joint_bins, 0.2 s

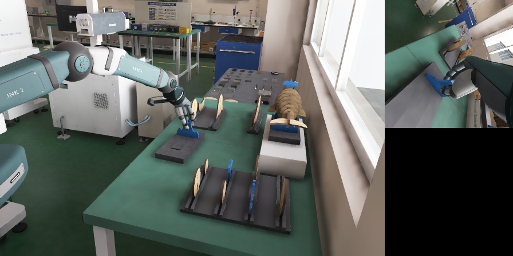R joints -55 68 47 24 -28, 514 649 71, 30 -6 -95, 22 97 1, 17, tips 15 31 125, 21 62 125, 4 63 125. Torso joints 649. Base. Camera 590 -462 541, -5 92 -40, 100 7 3

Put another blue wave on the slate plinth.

128 117 127 140 128 47 128 128 128 128 128 128 128 128 128 128 128 128 128
